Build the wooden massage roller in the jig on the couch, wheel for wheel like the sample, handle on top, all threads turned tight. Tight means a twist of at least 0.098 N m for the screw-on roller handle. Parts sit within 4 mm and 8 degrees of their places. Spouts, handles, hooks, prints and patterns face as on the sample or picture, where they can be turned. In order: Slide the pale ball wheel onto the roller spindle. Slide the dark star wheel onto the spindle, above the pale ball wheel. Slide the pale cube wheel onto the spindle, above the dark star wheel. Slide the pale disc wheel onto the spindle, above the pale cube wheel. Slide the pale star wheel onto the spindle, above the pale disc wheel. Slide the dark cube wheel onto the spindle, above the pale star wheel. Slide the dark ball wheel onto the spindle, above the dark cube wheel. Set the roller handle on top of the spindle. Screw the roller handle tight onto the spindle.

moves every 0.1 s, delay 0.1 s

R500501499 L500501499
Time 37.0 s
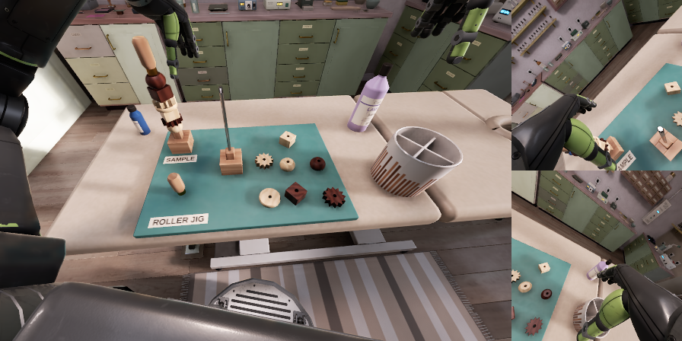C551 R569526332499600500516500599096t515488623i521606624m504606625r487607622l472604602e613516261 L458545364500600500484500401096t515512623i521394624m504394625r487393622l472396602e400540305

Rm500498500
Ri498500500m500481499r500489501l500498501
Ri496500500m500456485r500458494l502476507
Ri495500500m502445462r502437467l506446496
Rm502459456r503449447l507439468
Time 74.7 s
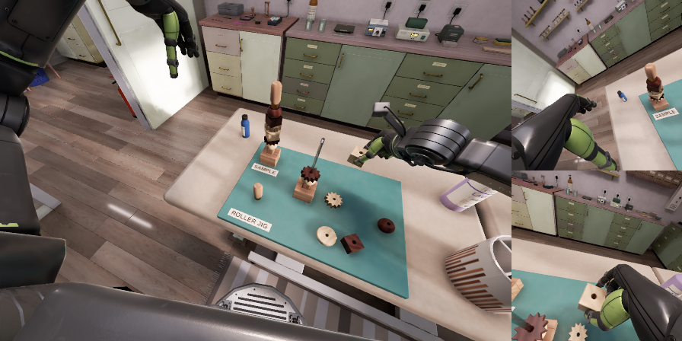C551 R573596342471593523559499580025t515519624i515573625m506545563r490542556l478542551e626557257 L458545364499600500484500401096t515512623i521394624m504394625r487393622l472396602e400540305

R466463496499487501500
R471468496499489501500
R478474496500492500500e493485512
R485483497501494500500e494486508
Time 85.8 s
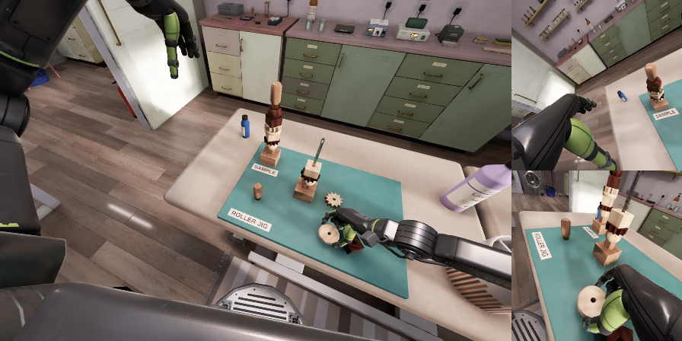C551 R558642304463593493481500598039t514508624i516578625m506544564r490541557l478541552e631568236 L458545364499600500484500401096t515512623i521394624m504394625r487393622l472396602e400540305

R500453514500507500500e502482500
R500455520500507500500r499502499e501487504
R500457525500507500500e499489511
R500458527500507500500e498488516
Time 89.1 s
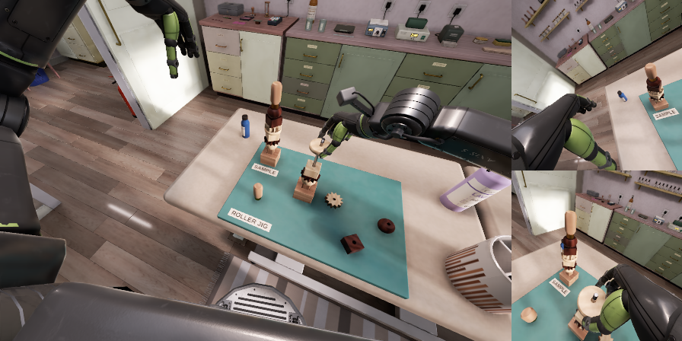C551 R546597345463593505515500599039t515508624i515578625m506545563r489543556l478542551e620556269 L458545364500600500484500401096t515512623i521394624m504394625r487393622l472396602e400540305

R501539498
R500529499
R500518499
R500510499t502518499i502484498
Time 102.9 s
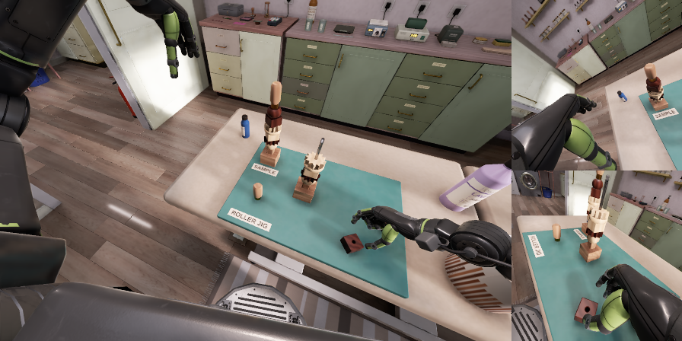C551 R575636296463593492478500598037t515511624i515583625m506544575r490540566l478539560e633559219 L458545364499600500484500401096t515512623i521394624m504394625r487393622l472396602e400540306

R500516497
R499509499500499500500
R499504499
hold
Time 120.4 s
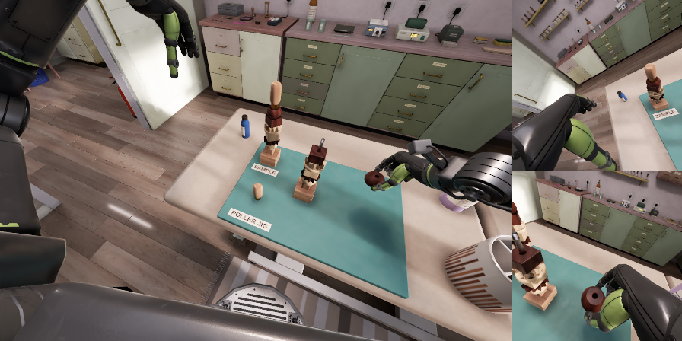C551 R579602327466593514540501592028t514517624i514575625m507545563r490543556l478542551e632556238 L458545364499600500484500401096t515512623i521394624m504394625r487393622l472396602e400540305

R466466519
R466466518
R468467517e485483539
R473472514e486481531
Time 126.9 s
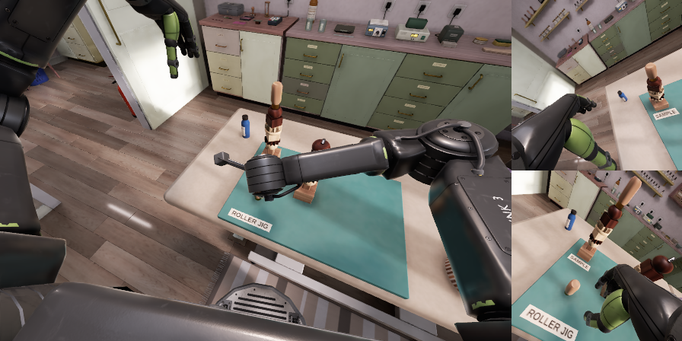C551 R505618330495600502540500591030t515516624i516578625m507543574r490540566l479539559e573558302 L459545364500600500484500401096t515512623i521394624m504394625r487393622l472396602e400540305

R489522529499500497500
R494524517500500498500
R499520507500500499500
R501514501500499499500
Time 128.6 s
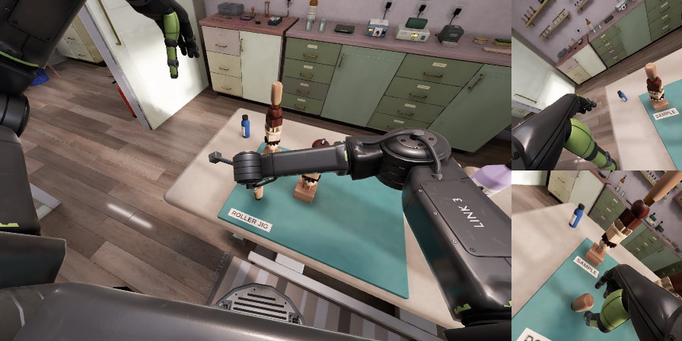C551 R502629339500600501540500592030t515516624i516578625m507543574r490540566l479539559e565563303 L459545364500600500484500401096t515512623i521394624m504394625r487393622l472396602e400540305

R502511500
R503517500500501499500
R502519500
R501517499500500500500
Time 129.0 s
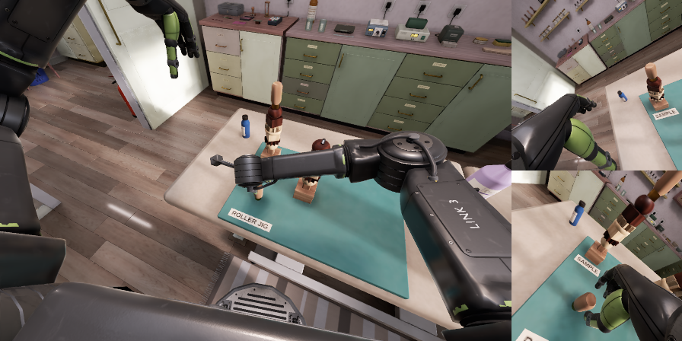C551 R503634340501600500541499591030t515516624i516578625m507543574r490540566l479539559e564566302 L459545364500600500484500401096t515512623i521394624m504394625r487393622l472396602e400540305

R501512498
R501506499
hold
hold
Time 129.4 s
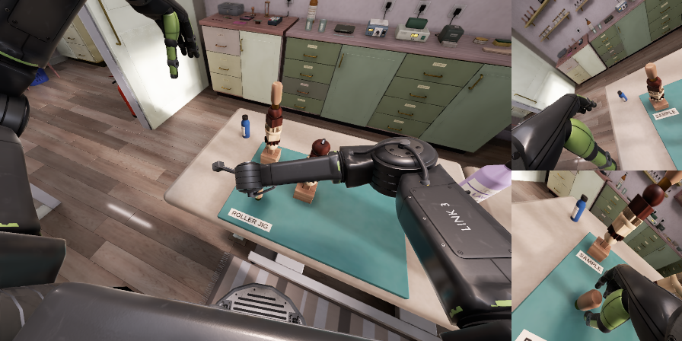C551 R503638340501600500540500592030t515516624i516578625m507543574r490540566l479539559e564568302 L459545364500600500484500401096t515512623i521394624m504394625r487393622l472396602e400540305

Rt500505500i500495500
hold
Rt500505500
Rt500504500i500496500
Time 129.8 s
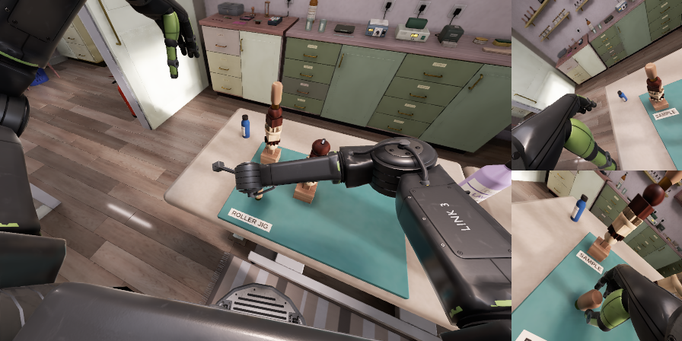C551 R503638340501600500540500592023t515520624i516573625m507543574r490540566l479539559e564568302 L459545364500600500484500401096t515512623i521394624m504394625r487393622l472396602e400540305

Ri500496500
Rt500503500i500496500
Rt500503500i500496500
Rt500504500i500496500
Rt500502499i500497499
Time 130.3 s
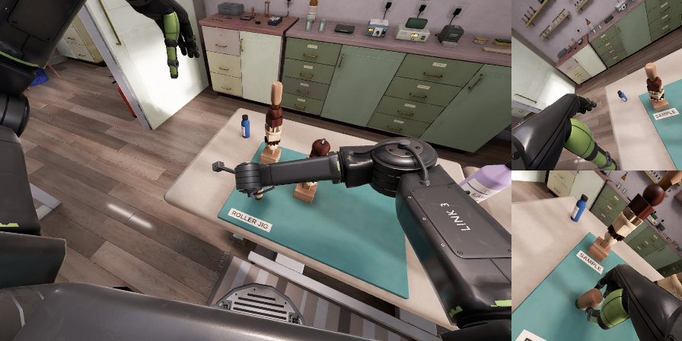C551 R503638340501600500540500592018t515523624i516569626m507543574r490540566l479539559e564568302 L459545364500600500484500401096t515512623i521394624m504394625r487393622l472396602e400540305

Rt501509498i501490497m500500497r500500498l500500498
Rt501516496i502484495r500500497l501500497
Rt501519495i502483495m500500497r500500497
Rt501519495i502483495m500500497r500500497l501501497
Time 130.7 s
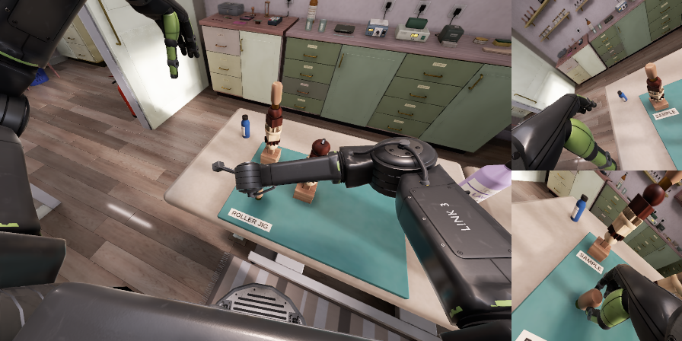C551 R503638340501600500540500592016t515525624i516567625m507544572r490540563l479539557e564568302 L459545364500600500484500401096t515512623i521394624m504394625r487393622l472396602e400540305

Ri502482495m500500497r500500497
Rt502519495m500500497r500500497l500500498
Ri503481495m500500497r500500497l500500498
Rt502520495i503481494m500500497l500500498
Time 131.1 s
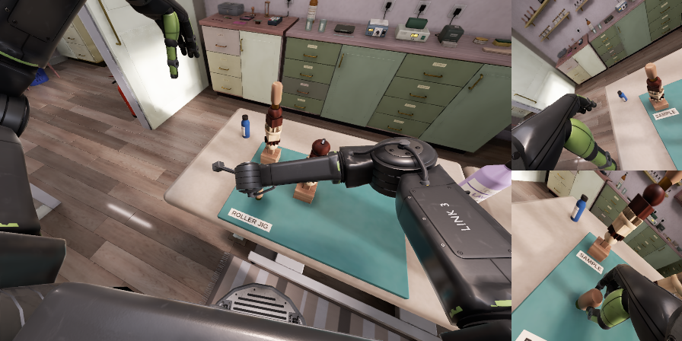C551 R503638340501600500540500592016t515525624i515567625m507544568r490540560l479540554e564568302 L459545364500600500484500401096t515512623i521394624m504394625r487393622l472396602e400540305

Rm500500497r500501497l500501498
R500497499m500500497l500501498
R501492499
R502480499m500501498r499501499l500501499
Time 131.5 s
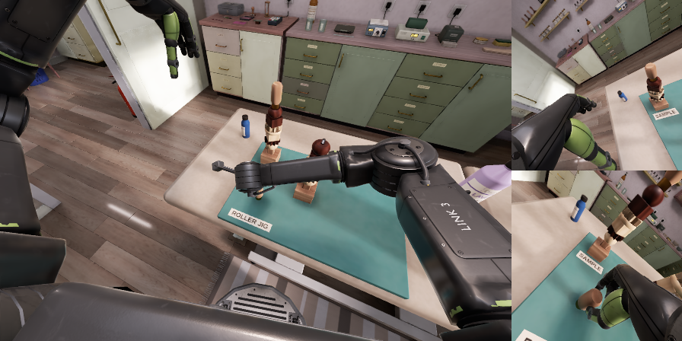C551 R503637340501600500540500592016t515525624i515567625m507544564r490541557l478541552e564567302 L459545364500600500484500401096t515512623i521394624m504394625r487393622l472396602e400540305

R503468499
R506458499
R510453499t501520494r500502499e516474499
R515452499
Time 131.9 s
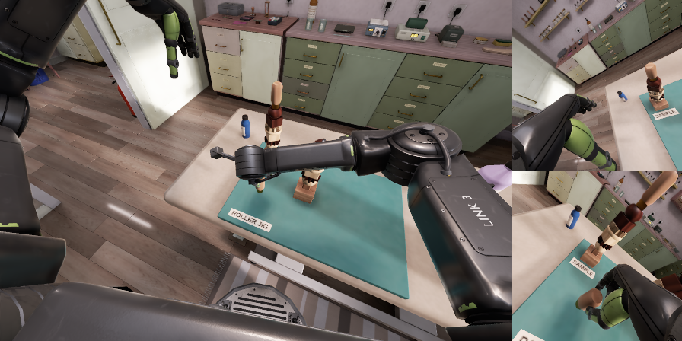C551 R505620340500600500540499592016t515525624i515567625m507545563r490542556l478542551e569558302 L459545364500600500484500401096t515512623i521394624m504394625r487393622l472396602e400540305

R519452499
R521452499
R521453498
R522454498
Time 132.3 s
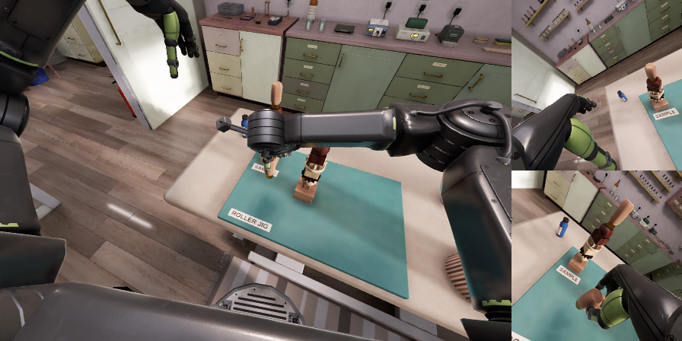C551 R513599339500600501540499591016t515525624i515567625m507545563r490543556l478542551e578546300 L459545364500600500484500401096t515512623i521394624m504394625r487393622l472396602e400540305

R521454498
R522454498
R523454498
R528458498
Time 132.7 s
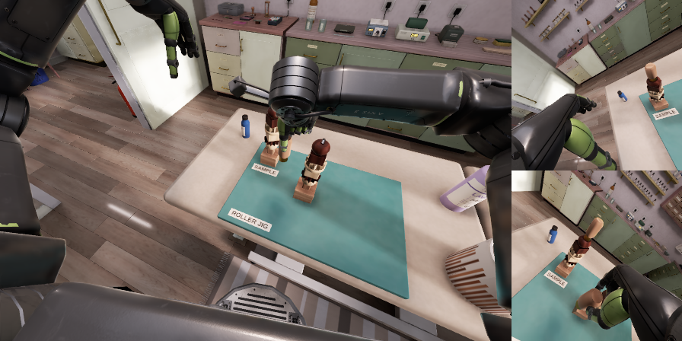C551 R522579339500600500540500592016t515525624i515567625m507545563r490543556l478542551e586536294 L458545364500600500484500401096t515512623i521394624m504394625r487393622l472396602e400540305

R533463498e525478480
R540473497e529479475
R545483497e532488474
R541492497
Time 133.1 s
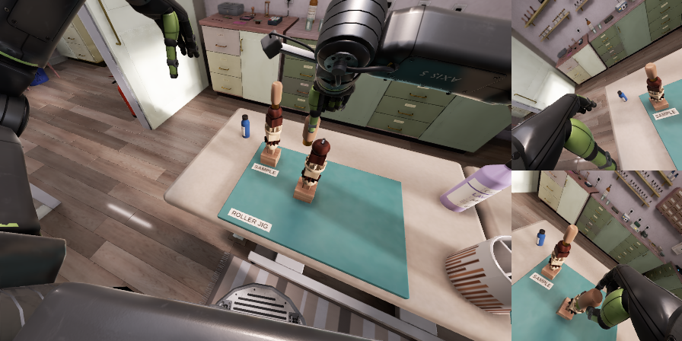C551 R539566338500600500540500592016t515525624i515567625m507545563r490543556l478542551e599529285 L458545364500600500484500401096t515512623i521394624m504394625r487393622l472396602e400540305

R532496498
R522499499
R514500499
R507500498
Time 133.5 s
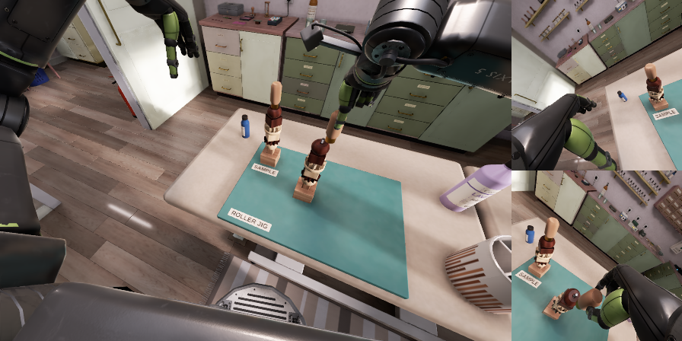C551 R549565338500600500540500592016t515525624i515567625m507545563r490543556l478542551e606530279 L458545364500600500484500401096t515512623i521394624m504394625r487393622l472396602e400540305

R503500498
hold
hold
hold
R499502502
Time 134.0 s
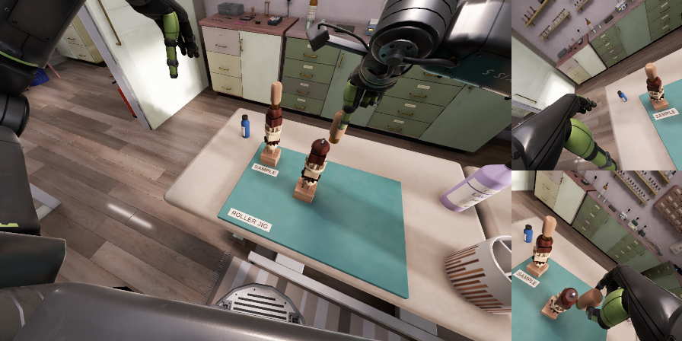C551 R550565338500600500540500592016t515525624i515567625m507545563r490543556l478542551e606530279 L458545364500600500484500401096t515512623i521394624m504394625r487393622l472396602e400540305

R497503506
R493505511
R491506515
R493507511
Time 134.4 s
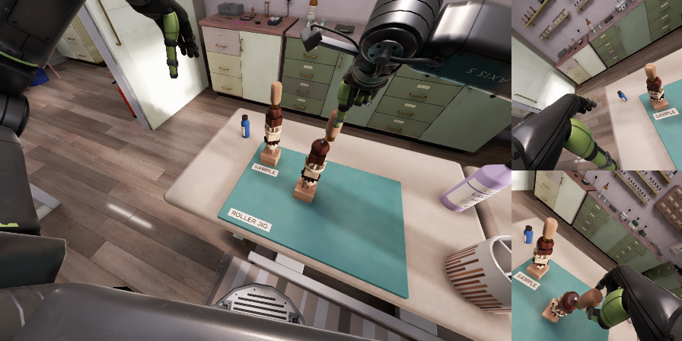C551 R547567343500600500540500592016t515525624i515567625m507545563r490543556l478542551e603531282 L458545364500600500484500401096t515512623i521394624m504394625r487393622l472396602e400540305

R497507505
R500507500
R500507498
R501507498
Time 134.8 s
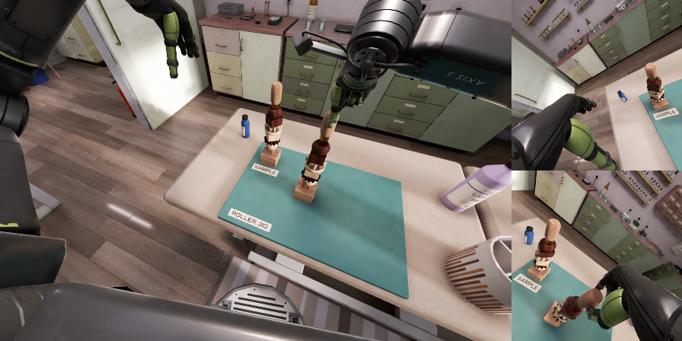C551 R546570344500600500540500592016t515525624i515567625m507545563r490543556l478542551e602532283 L458545364500600500484500401096t515512623i521394624m504394625r487393622l472396602e400540305

R501506499
R500505499
R500503499
hold
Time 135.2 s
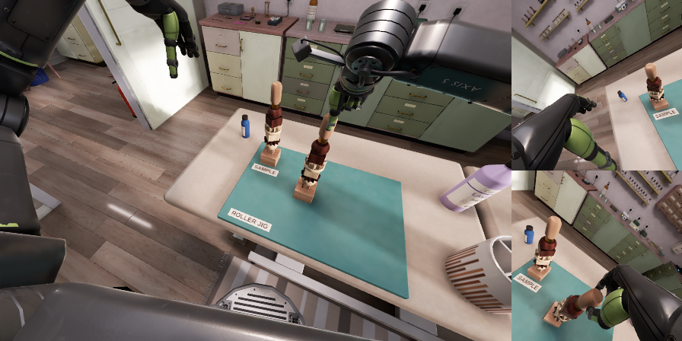C551 R546571344500600500540500592016t515525624i515567625m507545563r490543556l478542551e603533283 L458545364500600500484500401096t515512623i521394624m504394625r487393622l472396602e400540305

hold
R501503499500505500500t500518495i503482494
R500503499500512500500t500516496i503484495
R499503499499526500500t501515496i503485496e477485511
R499503499499540500500i502486496e463467511
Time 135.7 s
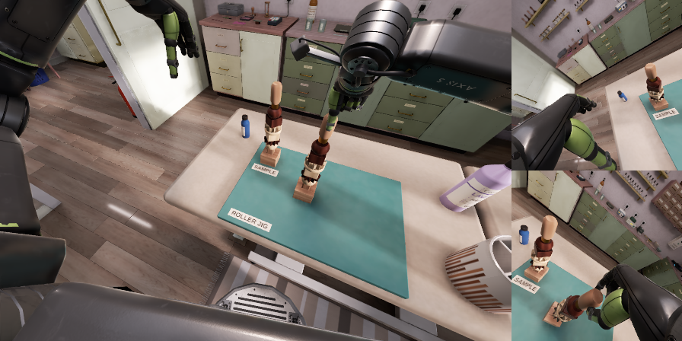C551 R546571344500600500551500586016t513525624i516567625m507545563r490543556l478542551e598531286 L458545364500600500484500401096t515512623i521394624m504394625r487393622l472396602e400540305

R499503499499547499500t502514497e453455508
R500504499500549499500i501487497e447456505
R501503500500550499500t503514497e447468505
R501503500500550500500
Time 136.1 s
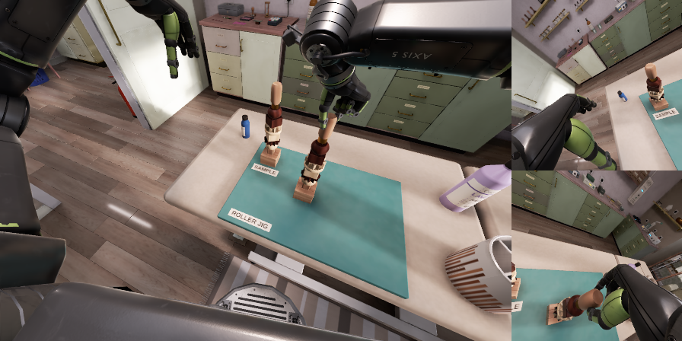C551 R546571344500600500594500534016t513524624i516567625m507545563r490543556l478542551e578514289 L458545364500600500484500401096t515512623i521394624m504394625r487393622l472396602e400540305

R502504500500549500500e460502513
R502504499500549500500e463506512
R501504499500548499500t503513497e463505509
R501505499500545499500t502511498i501490498e460502506
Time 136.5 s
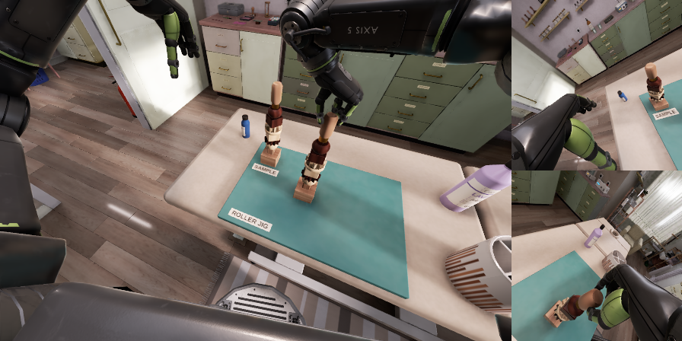C551 R546571345500600500593500464016t513525624i515567625m507545563r490543556l478542551e563516293 L459545364500600500484500401096t515512623i521394624m504394625r487393622l472396602e401540305

R500504499500530500500t501504499i501496499e470499502
R500504499500513500500t500499500i500501500e485501501
R501504499500504500500t500497500i500503500e494501501
R502503499500499501500t500495500i500504500
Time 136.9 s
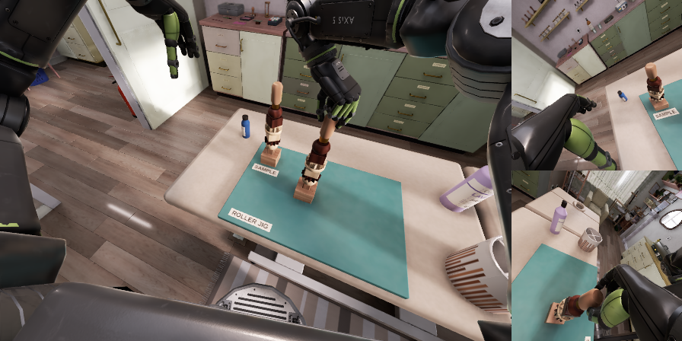C551 R546572345501600500575499433018t513523624i515569625m507545563r490543556l478542551e556516294 L459545364500600500484500401096t515512623i521394624m504394625r487393622l472396602e401540305

R502502498500480501500e512495496
R501500497500459500500t500498500i500502500e524487490
R500499497501447500500i500502500m500500502r500499501l500499501
R500498497501444500500t501500500m500499506r500499502l500500503
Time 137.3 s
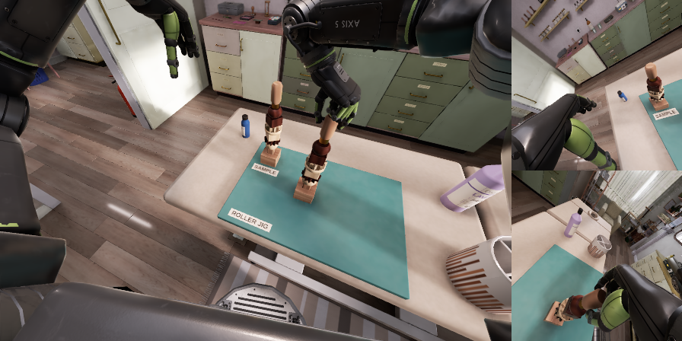C551 R546572344500600500594500467024t513520624i515572625m507545563r490543556l478542551e564510289 L459545364500600500484500401096t515512623i521394624m504394625r487393622l472396602e400540304

R501500497500444500500r500498506l500499503
R501501498499444500500t502499501i500501500m499500506r500499504l501497504e545495482
R501501498499444500500m499500506l501498505
R502501498500445501500r500498503l500500503
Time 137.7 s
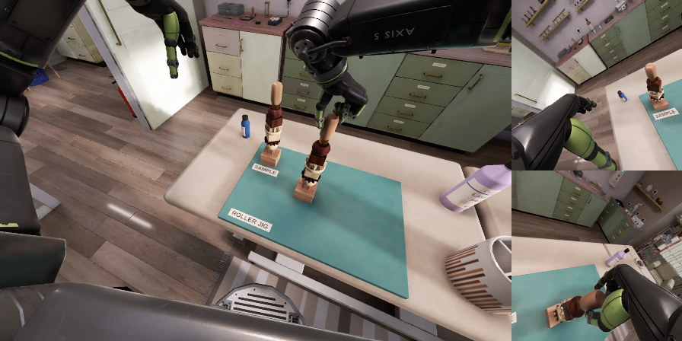C551 R546572344500600499588500548025t514519624i515574625m506544570r490541561l478539555e582507282 L459545364500600500484500401096t515512623i521394624m504394625r487393622l472396602e400540305

R502500498500445501500m500500502r500498503l500501503
R502500498500444500500m500500501r500499503l500500502
R502501498500446500500
R502501499500448500500r500501501e537524482
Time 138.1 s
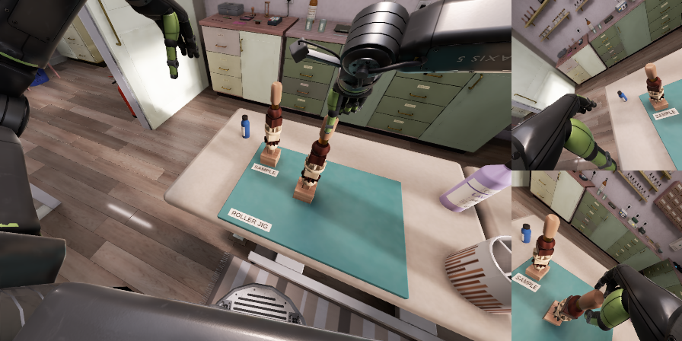C551 R546572344501600499524500597026t515519625i515575625m506544574r490539564l478539559e603515273 L458545364500600500484500401096t515512623i521394624m504394625r487393622l472396602e400540305

R502501500500451501500r500501501
R502501500500454501500r500501501l501500500
R502501500500461501500e515532503
R501501500500477500500
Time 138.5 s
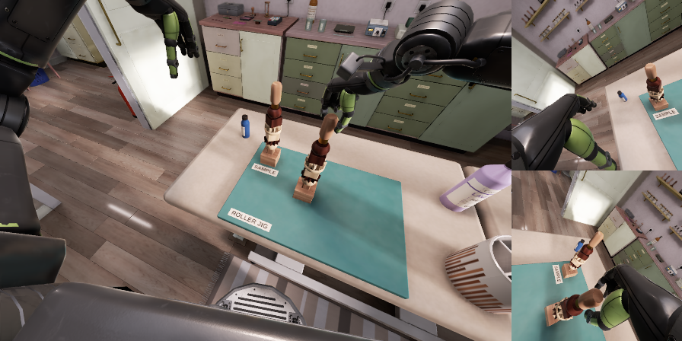C551 R546571344500600500455500589026t515519625i515575625m506543574r490540566l479539559e612527270 L458545364500600500484500401096t515512623i521394624m504394625r487393622l472396602e400540305

R501502499500492500500
hold
hold
hold
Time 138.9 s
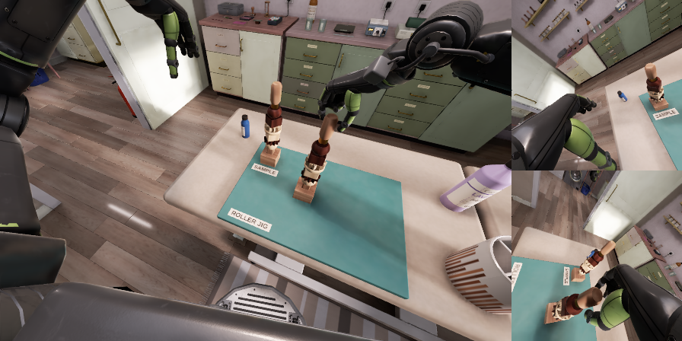C551 R547572344500600500444500583026t515519625i515575625m506543574r490540566l479539559e613529270 L458545364500600500484500401096t515512623i521394624m504394625r487393622l472396602e400540305

hold
R500502499
R499502498
hold
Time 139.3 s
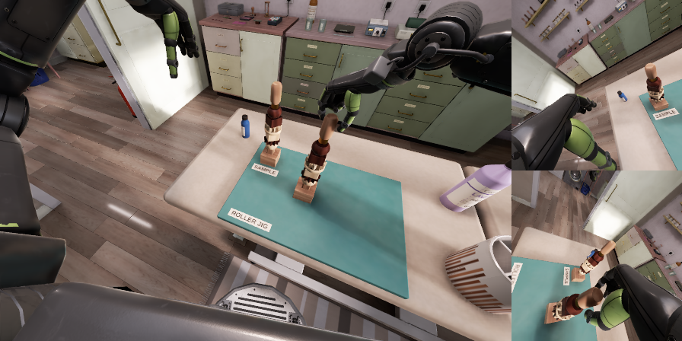C551 R546572344500600500444500583026t515519625i515575625m506543574r490540566l479539559e613529270 L458545364500600500484500401096t515512623i521394624m504394625r487393622l472396602e400540305

hold
hold
R499499499500499500500t500506500i500496500
R498497499
R498498499500501500500t500506500i500496500
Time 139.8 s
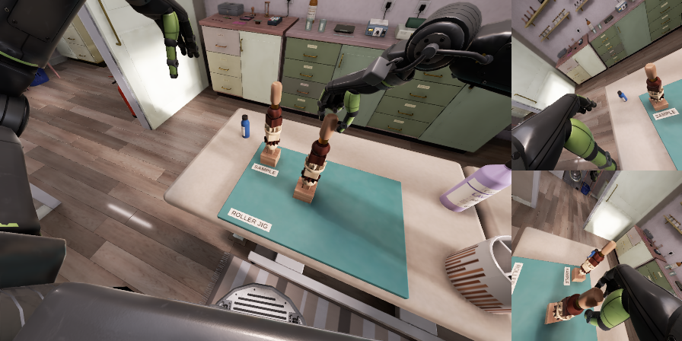C551 R546571344500600500443500582022t515521625i515573625m506543574r490540566l479539559e613529271 L458545364500600500484500401096t515512623i521394624m504394625r487393622l472396602e400540305

R499500499500506500500t500505500i500496500
R500501499500521500500t500505500i499496500
R500501499500536500500t500501500i499499500
R499501499500544500500t501506498i500494498m500500499r500500499l500500499
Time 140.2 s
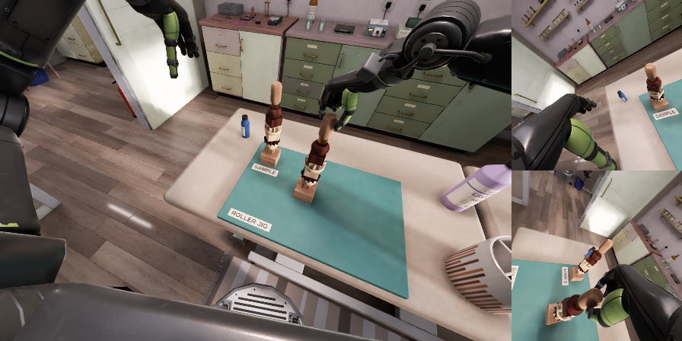C551 R546571344500600500462500592017t515525625i515571626m506543574r490540566l479539559e610524270 L458545364499600500484500401096t515512623i521394624m504394625r487393622l472396602e400540305

R498501499500549500500t502512497i502488497m500500497r500500497l500500497
R498501500500553500500t502515496i502486497
R499501501501555499500m500500497r500500497e455473520
R500501500501555499500m500500497r500500497l501501498
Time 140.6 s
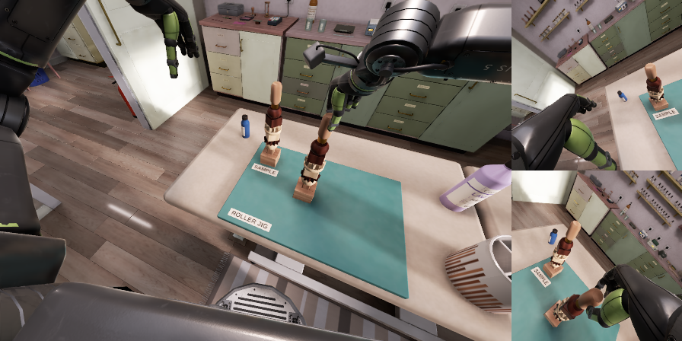C551 R545571344499600499533501594015t515526624i516569625m506544571r490540563l479539557e596513277 L458545364500600500484500401096t515512623i521394624m504394625r487393622l472396602e400540305

R500501499500556500500m500500497l501501498
R500502499500556500500m500500497r500500497l501501498
R500502500499556500500m500500497l500500498e452500522
R500502499499556500500m500500497r500501497l500500498
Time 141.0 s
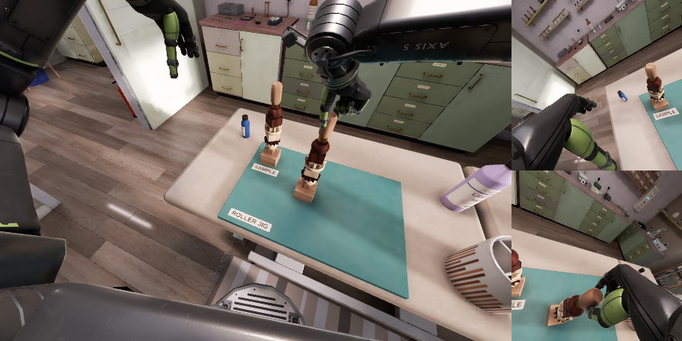C551 R546571345500600501591499540015t515526624i515569625m506544567r490540560l479540554e577511286 L458545364500600500484500401096t515512623i521394624m504394625r487393622l472396602e400540305

R501502499500556500500
R502502499500553501500m500501497l500501498
R502503499499549501500e465510511
R502503498499544501500t502511497i501489497r500501499e459500504
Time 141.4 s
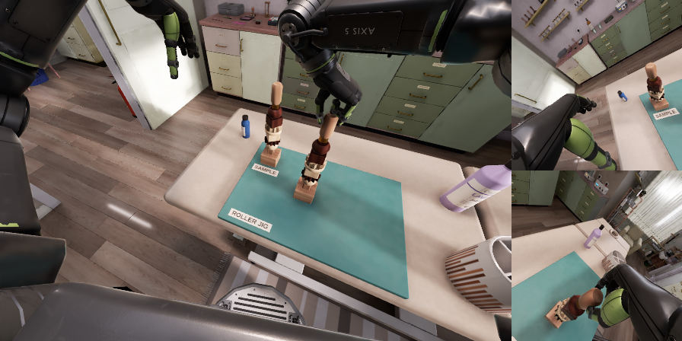C551 R546571345501600500593500463015t514526624i515569625m506544564r490541557l479541552e563516293 L459545364500600500484500401096t515512623i521394624m504394625r487393622l472396602e401540305

R500502499501529501500t501504499i501496499m500499501l500499500e469498501
R500502500501513501500t500499500i500501500m500499502r500500501l500499501
Rt500497500i500503500r500499501
R501502499500499501500t500495500i500504500
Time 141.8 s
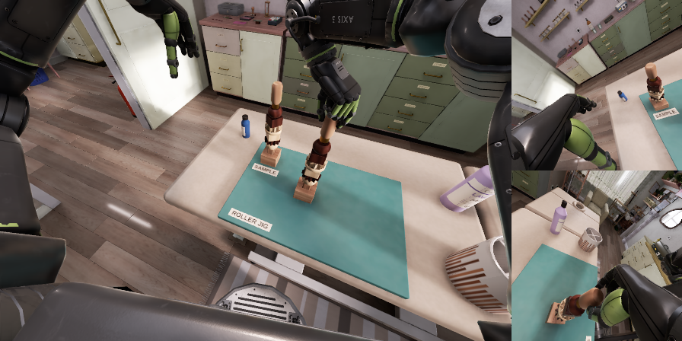C551 R546571345501600500574500433017t514525624i515571625m506544565r491541557l478540552e555515293 L459545364500600500484500401096t515512623i521394624m504394625r487393622l472396602e401540305

R501502498499480501500t501493500i500505500m500500504r500499502l501499503e510494496
R500500498500458500500t501495500i500502500m500500506r500498503l501499504e522485490
R499499497500446500500m500500506r500500506l500500503
R500499497500444500500m500500505r499500504l500500502
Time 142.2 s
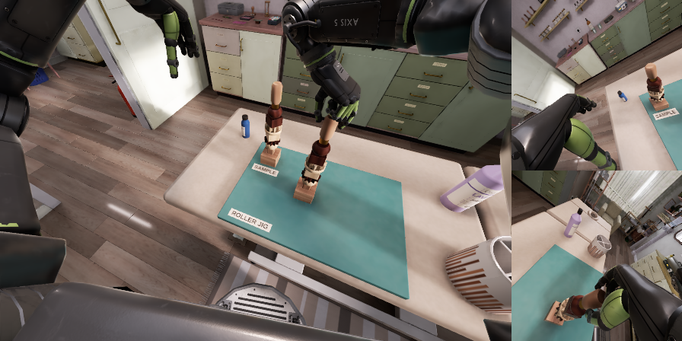C551 R546572345500600500595500467025t515519624i515575625m506543569r491540560l479539556e563510289 L459545364500600500484500401096t515512623i521394624m504394625r487393622l472396602e400540304

R500500497500444500500r499501503l500500502
R501501498500444501500m500500502r500500502l501499502e545495482
R501501498500444501500r500500502l500500502
R502501498500445500500m500500501r500500502l500500502
